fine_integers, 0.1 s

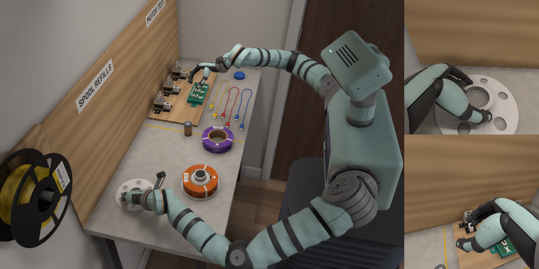R 594 -284 1052, 45 55 -71, 77 -64 0, 34, tips 12 15 105, 18 62 105, 4 63 105. L 702 139 864, 26 -66 -70, -93 -37 0, 40, tips 14 -3 105, 13 -75 105, 5 -37 63. Base. Camera 315 813 1839, 16 -71 -68, -98 -22 0
59405,-28434,105216,-23819,-11219,-9828,3447,1234,1549,10473,1771,6231,10527,369,6281,10517,70230,13894,86357,21111,-14328,8890,3998,1357,-306,10454,1302,-7465,10544,547,-3663,6257,0,0,0

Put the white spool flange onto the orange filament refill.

59418,-28413,105214,-23823,-11222,-9825,3460,1185,1477,10410,1768,6239,10525,372,6288,10513,70241,13891,86329,21110,-14330,8896,2120,1250,-1314,10456,1297,-6414,10540,547,-3663,5957,-8,-4,4
